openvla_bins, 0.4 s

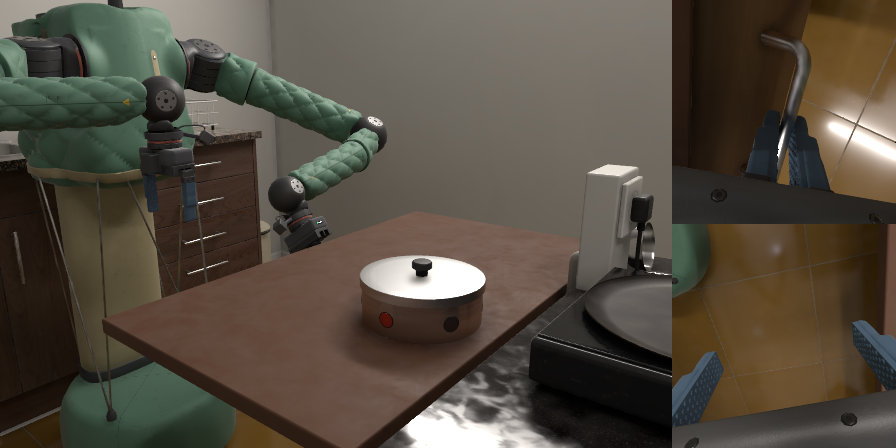R -320 -27 1097, 1 97 26, 77 15 -61, 110. L -25 114 1310, 44 88 -15, -61 42 67, 10. Base. Camera 1146, -2 -97 -26

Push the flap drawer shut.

128 128 128 128 128 128 255 130 128 127 128 127 128 16 128 128 128
